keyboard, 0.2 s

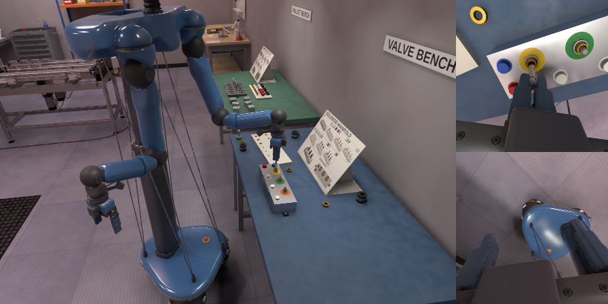R -481 806 830, 0 100 0, -88 0 48, 94. L 215 811 1278, 0 100 0, -37 0 -93, 9. Base. Camera 959, -2 52 86, 100 3 0

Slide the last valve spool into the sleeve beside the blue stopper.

L> d1 w1 x9
